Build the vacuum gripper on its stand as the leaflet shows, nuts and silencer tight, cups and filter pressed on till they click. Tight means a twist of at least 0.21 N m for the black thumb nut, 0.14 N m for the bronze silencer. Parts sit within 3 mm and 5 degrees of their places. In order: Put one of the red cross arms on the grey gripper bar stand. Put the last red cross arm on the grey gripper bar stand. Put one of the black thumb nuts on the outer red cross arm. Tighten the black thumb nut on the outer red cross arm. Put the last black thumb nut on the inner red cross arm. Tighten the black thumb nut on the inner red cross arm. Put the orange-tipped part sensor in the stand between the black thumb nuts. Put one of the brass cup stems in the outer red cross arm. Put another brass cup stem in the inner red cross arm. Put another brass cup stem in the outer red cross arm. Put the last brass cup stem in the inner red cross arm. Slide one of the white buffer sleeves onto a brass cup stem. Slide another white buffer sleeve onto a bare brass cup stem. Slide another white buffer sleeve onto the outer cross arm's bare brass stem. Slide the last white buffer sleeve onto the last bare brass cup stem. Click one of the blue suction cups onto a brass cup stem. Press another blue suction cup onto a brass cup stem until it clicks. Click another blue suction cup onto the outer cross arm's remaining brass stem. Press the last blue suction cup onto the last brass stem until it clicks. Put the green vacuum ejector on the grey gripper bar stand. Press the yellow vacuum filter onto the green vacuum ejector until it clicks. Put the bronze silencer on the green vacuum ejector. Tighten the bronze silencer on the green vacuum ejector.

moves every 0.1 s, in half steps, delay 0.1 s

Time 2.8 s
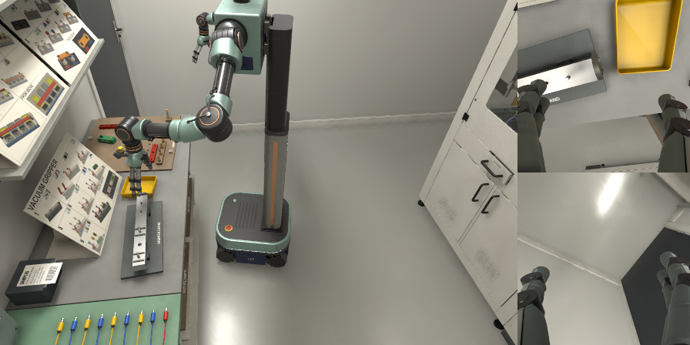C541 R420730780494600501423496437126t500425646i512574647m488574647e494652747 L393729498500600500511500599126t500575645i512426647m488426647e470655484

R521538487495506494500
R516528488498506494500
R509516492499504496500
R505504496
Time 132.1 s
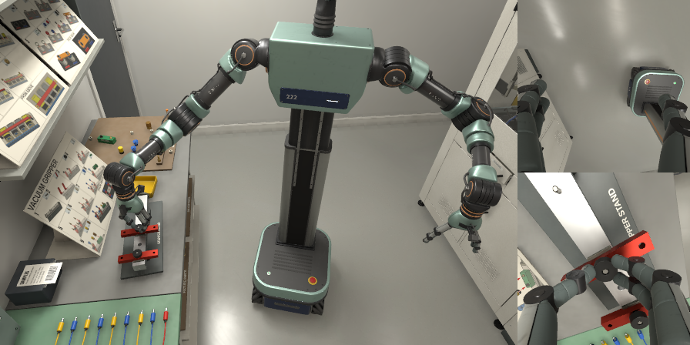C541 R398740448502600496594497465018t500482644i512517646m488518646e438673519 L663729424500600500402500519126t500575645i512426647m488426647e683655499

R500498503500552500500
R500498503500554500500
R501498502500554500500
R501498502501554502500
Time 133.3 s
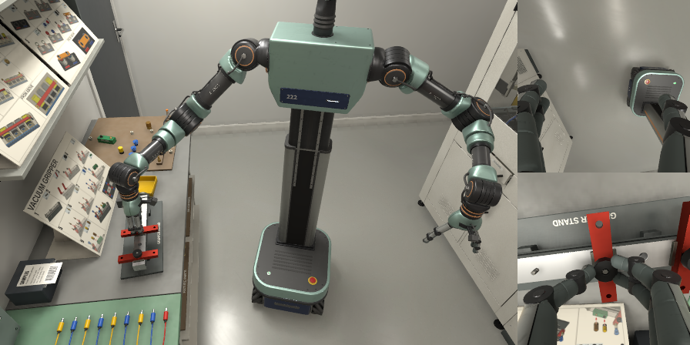C541 R399740448497600497504497400018t500482645i512516646m488518646e439674520 L663729424500600500402500519126t500575645i512426647m488426647e683655499

R500498503500490500500
hold
hold
hold
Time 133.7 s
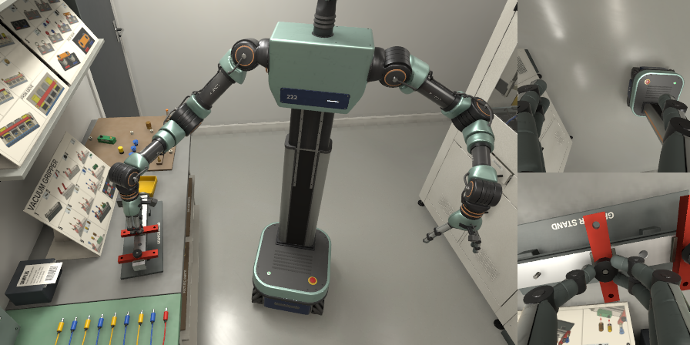C541 R399740448497600497509497400017t500482645i512516646m488518646e439674520 L662729424500600500402500519126t500575645i512426647m488426647e683655499

hold
Rt500513495i500490497m500488496
Rt500501500i500499500m500499500
Rt500499500i500501500m500501500
Rt500498500i500503500m500502500
Rt500497500i500503500m500503500
Rt500493500i500508500m500507500
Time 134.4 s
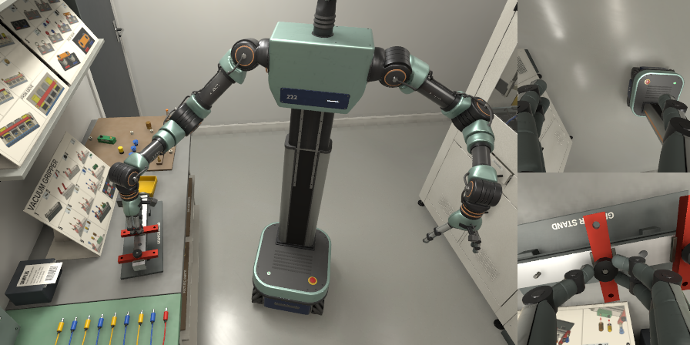C541 R399739448497600497508497400023t500479645i512519647m488521647e439674520 L663729424500600500402500519126t500575645i512426647m488426647e683655499

Rt500492500i500509500m500508500
Rt500494500i500508500m500506500
Ri500504500m500502500
Ri500501500
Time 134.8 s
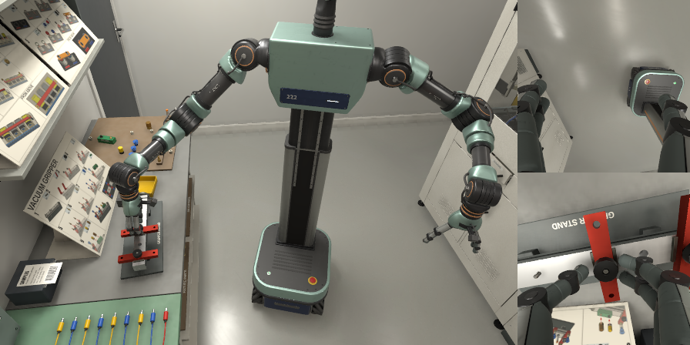C541 R399740448497600497508497400038t500472645i512528647m488528647e439674520 L662729424500600500402500519126t500575645i512426647m488426647e683655499

R501492502500492500500t500504500i500495500m500495500
R501476502500474500500
R500468506499454498500t500504500i500495500m500495500
R500474513500434497500t500505499i500496499m500496499
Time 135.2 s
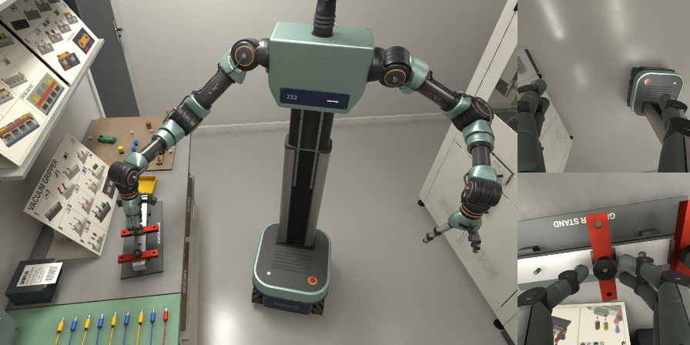C541 R399737448498600496521497402032t500475645i512524647m488524647e437673521 L663729424500600500402500519126t500575645i512426647m488426647e683655499

R500484518502420496500t500501500i500498500m500499500
R501492523502414496500t500507498i500494498m500494498
R500496518502430499500t500499501i500500501m500500501
R501498510502462499500
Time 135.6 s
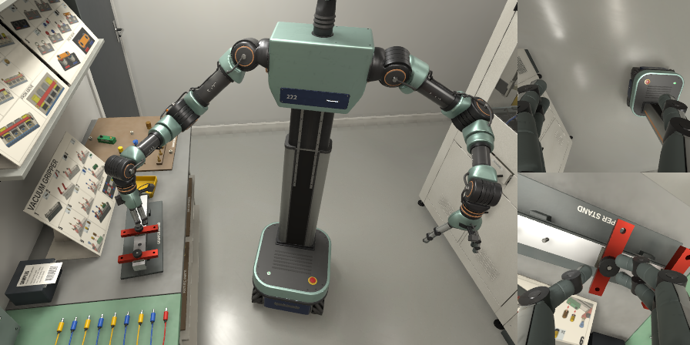C541 R399734452502600497571497429023t500479644i512520646m488520646e435671524 L663729424500600500402500519126t500575645i512426647m488426647e683655499

R501498504i500503501m500503501
R501498502500500500500
hold
hold
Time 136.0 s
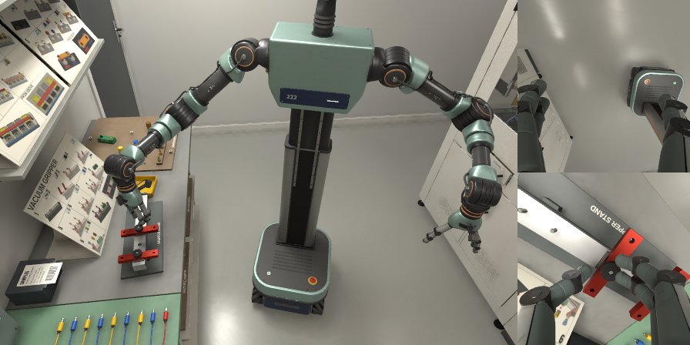C541 R399734452502600498577497436028t500477646i512522647m488522647e435671524 L663729424500600500402500519126t500575645i512426647m488426647e683655499

B499499498
B496497491
B491494480
B486491468
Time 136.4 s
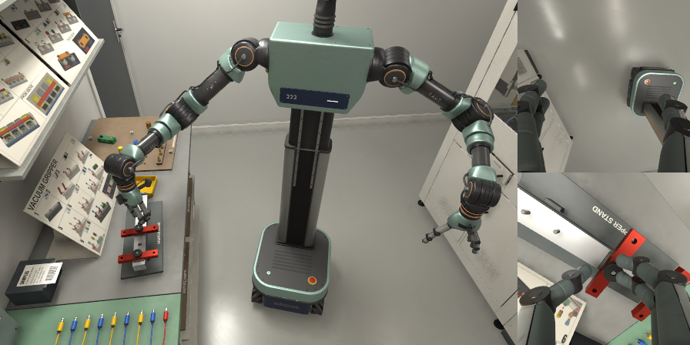C541 R398734456502600498576497435028t500477646i512522647m488522647e434671529 L660730423500600500402500521126t500575645i512426647m488426647e681655498

B482488458
B477485448
B474483440
B470481432
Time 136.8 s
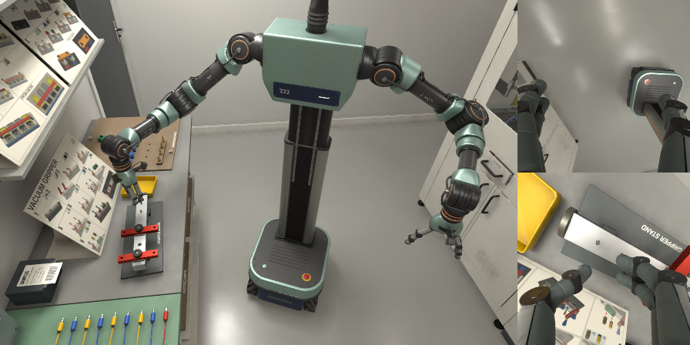C541 R382734494502600498564497424028t500477646i512522647m488522647e430671558 L636729419500600500407500536126t500575645i512426647m488426647e669654490

B468481427
B465480423
B465479421
B465478420
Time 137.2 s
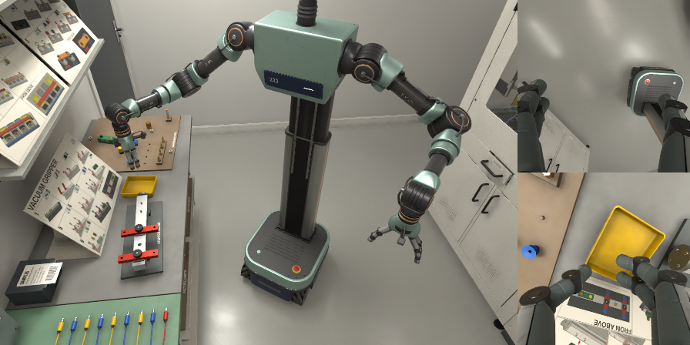C541 R371734542502600497548497413028t500477646i512522647m488522647e432671602 L606729420500600500415500553126t500575645i512426647m488426647e650654482

B465479421
B466480425
B469481430
B472482434
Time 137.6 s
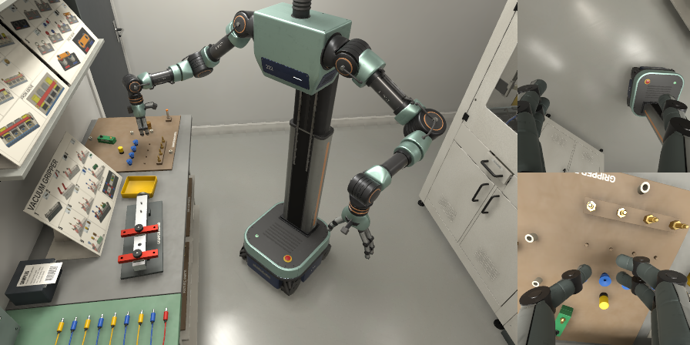C541 R372734608501600497525497403028t500477646i512522647m488522647e443671644 L569729430500600500432500573126t500575645i512426647m488426647e630655479

B475484442
B479487453
B483489461
B489492473
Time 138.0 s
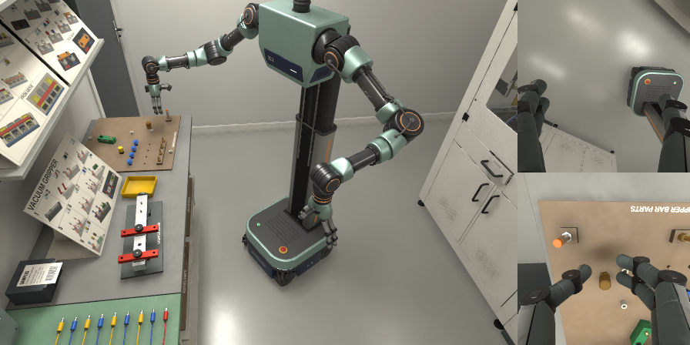C541 R380734642500600497511497401028t500477646i512522647m488522647e456671670 L550729439500600500442500582126t500575645i512426647m488426647e616655479

B494496484
hold
hold
hold
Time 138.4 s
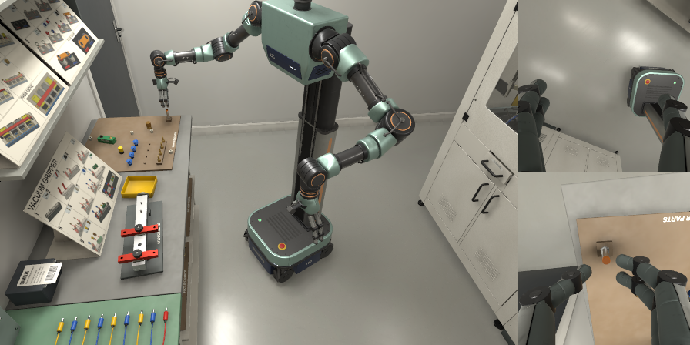C541 R383734651500600497507497400028t500477646i512522647m488522647e459671675 L545729442500600500446500584126t500575645i512426647m488426647e613655479

hold
hold
hold
hold
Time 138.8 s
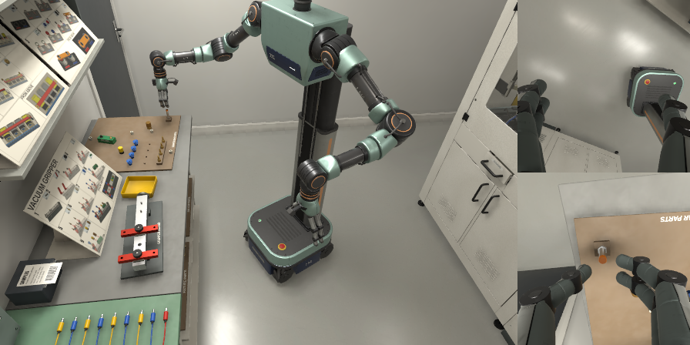C541 R383734651500600497507497400028t500477646i512522647m488522647e459671675 L545729442500600500445500584126t500575645i512426647m488426647e613655479

hold
hold
hold
R500520500
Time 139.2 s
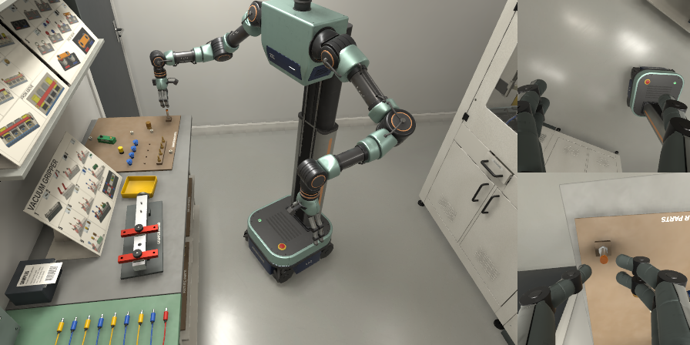C541 R383734651500600497507497400028t500477646i512522647m488522647e459671675 L545729442500600500445500584126t500575645i512426647m488426647e613655479

R498538501500498500500
R500530500
hold
hold
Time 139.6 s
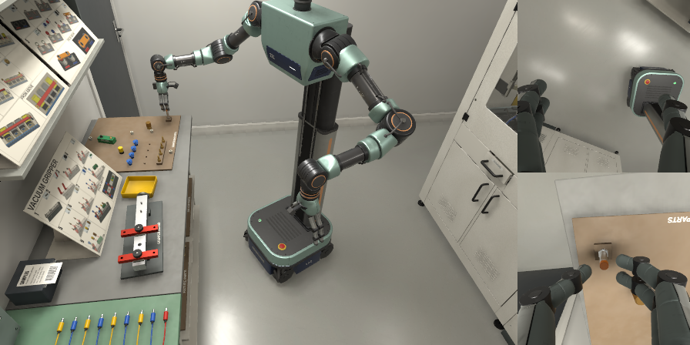C541 R382739651500600497508497400028t500477646i512522647m488522647e459673672 L545729442500600500445500584126t500575645i512426647m488426647e613655479

hold
hold
hold
R500514503498498501500t500503499i500498499m500498499
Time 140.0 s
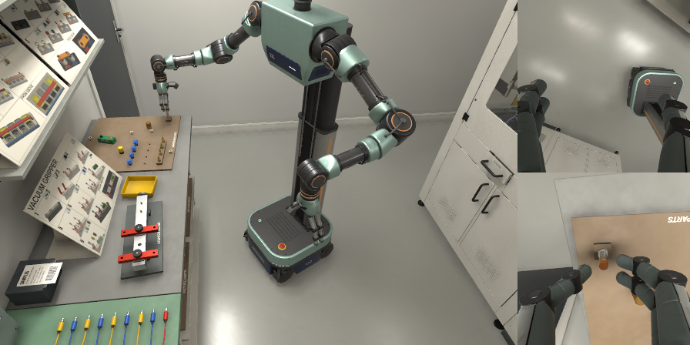C541 R382739651500600497508497400028t500477646i512522647m488522647e459673672 L545729442500600500445500584126t500575645i512426647m488426647e613655479

R500532503t500511497i500492498m500491498
R500542503500498500500t500503499i500498499m500497499
R501544502501496502500t500511497i500491498m500491498
R503542500t500497502i500500501m500501501
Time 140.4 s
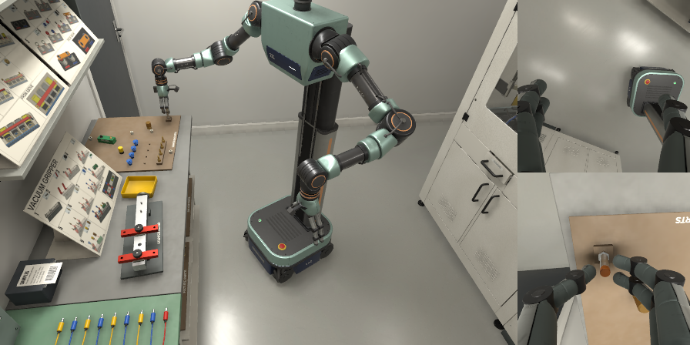C541 R382746651500600497510497401017t500483644i512518645m488517646e459675668 L545729442500600500445500584126t500575645i512426647m488426647e613655479

R501536502t500506498i500496499m500496499
R501520502t500495502i500503501m500503501
Ri500502501m500502501
hold
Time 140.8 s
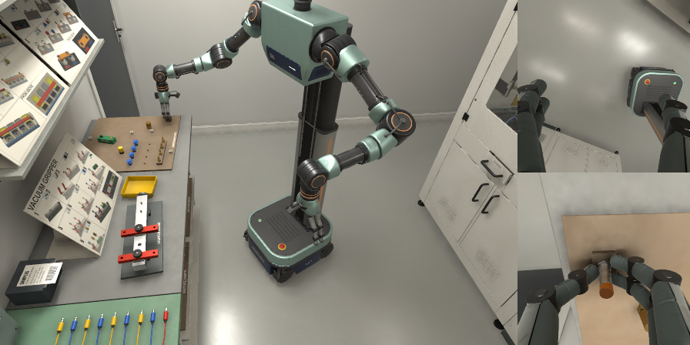C541 R382753651500600497511497401014t500485644i512516645m488516645e459676666 L545729442500600500445500584126t500575645i512426647m488426647e613655479

hold
R501500502
R503502500
hold
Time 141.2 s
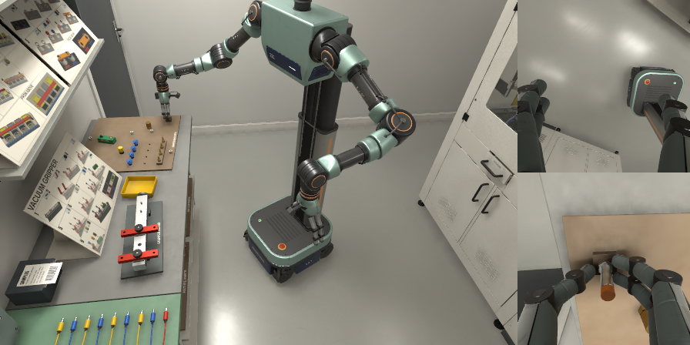C541 R382753651499600497511497401019t500481645i512518646m488518647e459676665 L545729442500600500445500584126t500575645i512426647m488426647e613655479

R503502500
hold
R500502500
hold
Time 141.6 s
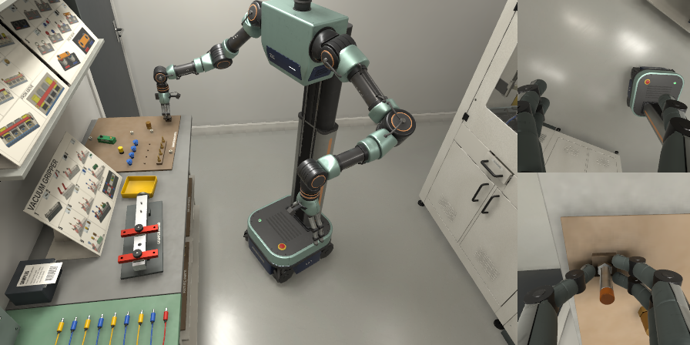C541 R382754651499600497511497401019t500481645i512518646m488517646e459676665 L545729442500600500445500584126t500575645i512426647m488426647e613655479

R503502500
hold
R503504500
hold
R503498503
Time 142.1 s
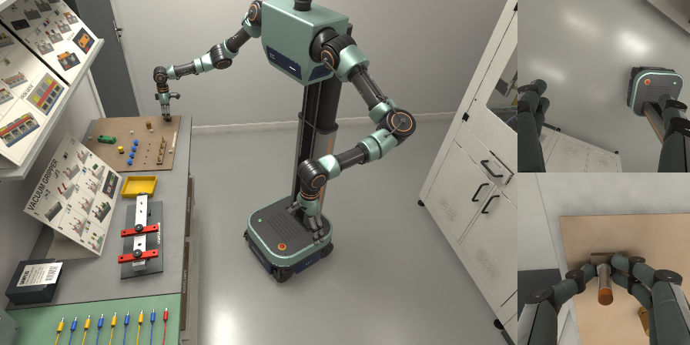C541 R382754651499600497511497401019t500481645i512517646m488518647e459676665 L545729442500600500445500584126t500575645i512426647m488426647e613655479

Ri500502501
Ri500502501
hold
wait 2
Rt500505500i500496500m500495500
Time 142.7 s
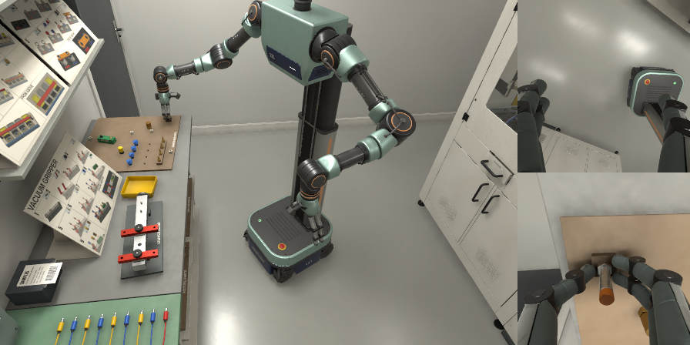C541 R382754651499600497511497401019t500481645i512518646m488518647e459676665 L545729442500600500445500584126t500575645i512426647m488426647e613655479

hold
R501498502i500495500m500499500
Rt500499500i500495500m500501499
Rt500499500i500498500
